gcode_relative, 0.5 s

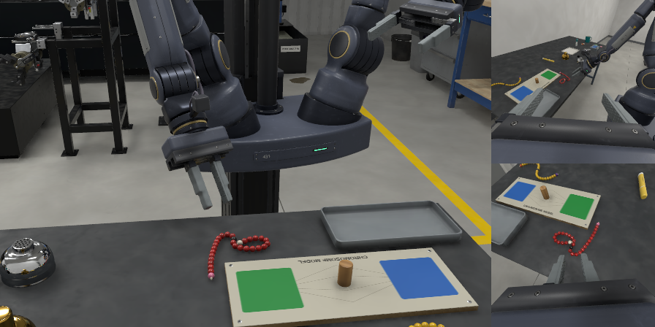R 439 -274 61, 66 15 -74, 24 -97 1, 28. L 348 116 291, 25 -90 -36, -96 -28 3, 110. Camera 1154 -466 474, -86 29 -42, 32 95 0

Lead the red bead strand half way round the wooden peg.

T1 G91 G1 X2.5 Y5.3 Z-5.9 A0.5 B1.1 C-0.8 S28.2
T2 G91 G1 X-0.3 Y0.0 Z0.5
